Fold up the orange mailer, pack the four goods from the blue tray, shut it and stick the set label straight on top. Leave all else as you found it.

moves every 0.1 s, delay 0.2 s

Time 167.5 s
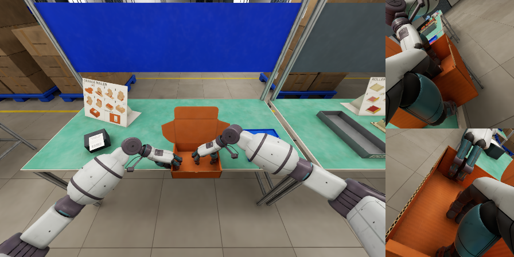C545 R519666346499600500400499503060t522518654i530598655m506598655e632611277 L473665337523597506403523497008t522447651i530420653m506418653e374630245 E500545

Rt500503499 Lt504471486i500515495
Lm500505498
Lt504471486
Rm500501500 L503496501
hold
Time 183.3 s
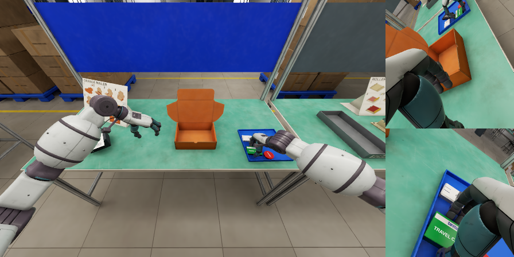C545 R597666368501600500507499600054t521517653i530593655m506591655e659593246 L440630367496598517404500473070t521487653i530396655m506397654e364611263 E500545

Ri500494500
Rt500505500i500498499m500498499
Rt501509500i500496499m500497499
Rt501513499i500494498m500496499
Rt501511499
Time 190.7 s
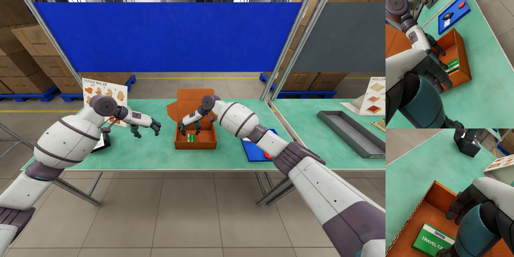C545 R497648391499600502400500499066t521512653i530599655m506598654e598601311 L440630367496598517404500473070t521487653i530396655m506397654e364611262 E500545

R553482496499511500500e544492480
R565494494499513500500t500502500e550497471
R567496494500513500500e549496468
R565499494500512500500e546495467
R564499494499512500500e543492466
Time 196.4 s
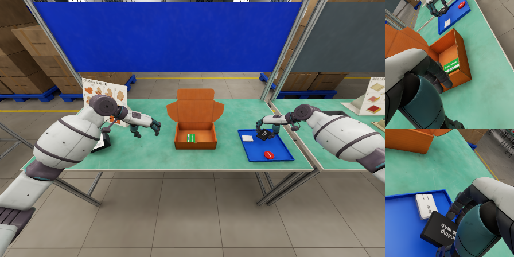C545 R615648390501600502432500573054t522519653i530593654m505593654e656586262 L439629367495598517404500473070t521487653i530396655m506397654e364611262 E500545

R496491499
hold
hold
R475495496500493500500e497499506
R448490492500486500500e493503513
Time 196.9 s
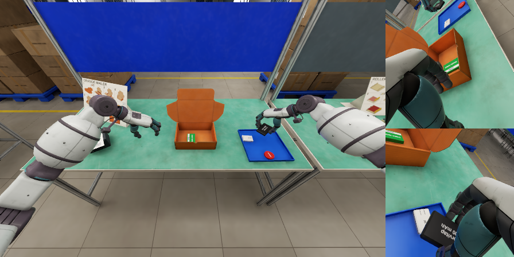C545 R612640389501600501432500573054t522519653i530593654m505593654e657583262 L439629367495598517404500473070t521487653i530396655m506397654e364611262 E500545

R435488492500484500500e488507518
R435491492500484500500e485509520
R437490495500484500500e482509524
R438494496499484501500e478512528
R437497499499484501500e474513532
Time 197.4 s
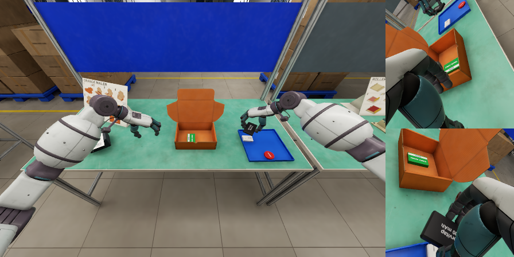C545 R581635386501600502414500552054t521519653i530593654m505593654e651587272 L440630367495598517404500473070t521487653i530396655m506397654e364611263 E500545

R436497503500484500500
R436500505500484500500
R436502507500484501500
R437503508500485501500
R438504508500485500500e457506536
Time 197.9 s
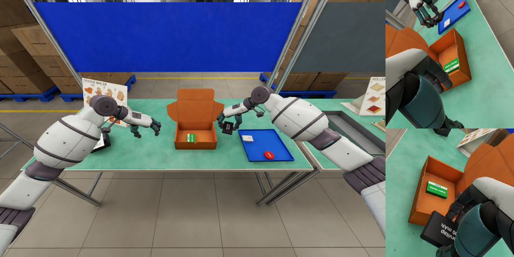C545 R547634387500600502403500524054t521519653i530593654m505593654e634594290 L440630367495598517404500473070t521487653i530396655m506397654e364611262 E500545

R442510508500485500500e456505533
R448519507500486500500e458508527
R466534504500491500500e470513513
R486544501
R498546500
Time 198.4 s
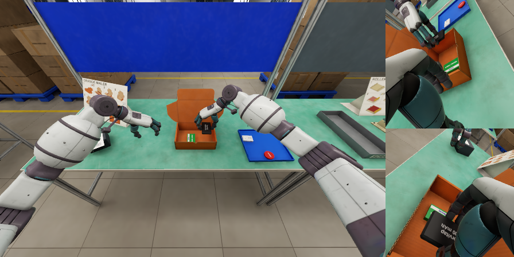C545 R519643390500600501400500499054t521519653i530593654m505593654e612598305 L440630367495598517404500473070t521487653i530396655m506397654e364611262 E500545

R501544499
R501536500
R500527500
R500514500
hold
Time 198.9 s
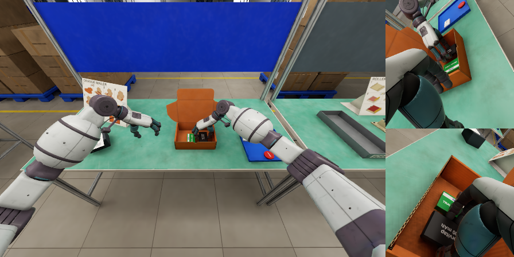C545 R518664390499600501400499499054t521519653i530593654m505593654e607607302 L440629367495598517404500473070t521487653i530396655m506397654e364611262 E500545

R501500500
hold
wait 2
Rt501505500i500497500m500498500
R500499500t500501500i500499500m500500501
Rt500499500i500501500m500501500
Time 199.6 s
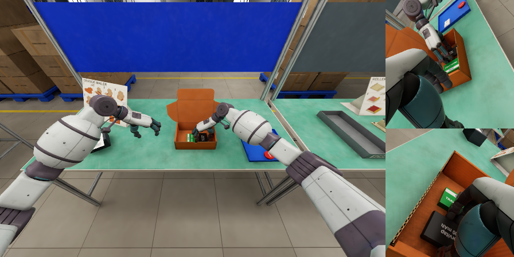C545 R518666391499600502400499499054t521519653i530593654m505593654e607607302 L440630367496598517404500473070t521487653i530396655m506397654e364611262 E500545

R499496501
R499485500t500499500i500501500m500501499
R500472500t500499500i500501500m500502500
R501462500t500496500i500506500m500506500e509484506
R501456499t500498500e510481507
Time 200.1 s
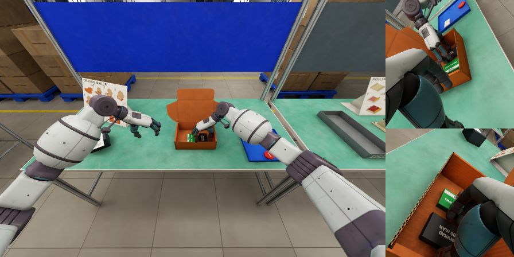C545 R518661390500600502400500499057t522517653i530594655m505594654e608605302 L440630367496598517404500473070t521487653i530396655m506397654e364611262 E500545

R505452499500501500500i500505500
R512455498500503500500
R526467497499514500500
R538482495499525500500
R549493493500530501500
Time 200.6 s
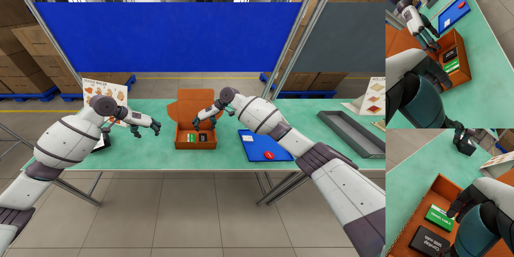C545 R522638390500600503400500503065t522515653i530600655m505600654e617596303 L440630367496598517404500473070t521487653i530396655m506397654e364611262 E500545

R553496493501531501500
R554498493500531500500e544491461
R553498493500531500500e540488462
R553498494500531500500
R553498494500530500500
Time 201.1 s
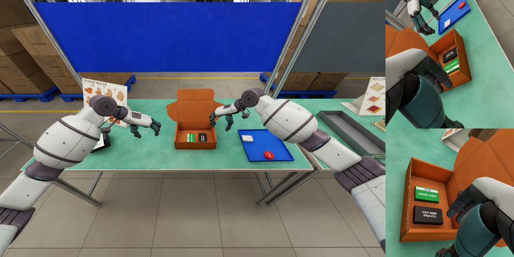C545 R548634387501600502418500557065t522515653i530600655m505600654e641593282 L439629367496598517404500473070t521487653i530396655m506397654e364611262 E500545

R553501495500530500500
R552504498500531500500
R552509502500531500500
R552512505500531499500
R551515507500531499500
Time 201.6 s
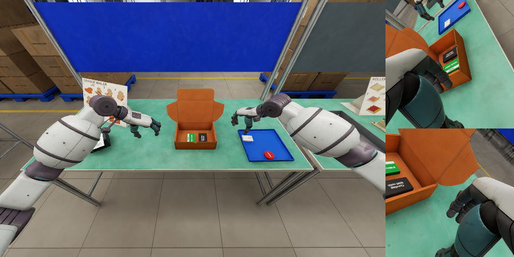C545 R577635385501600501462500592065t522515653i530600655m505600654e653589266 L439629367496598517404500473070t521487653i530396655m506397654e364611262 E500545

R547515507500529499500e504501490
R530510504500518499500
hold
R500501501
hold
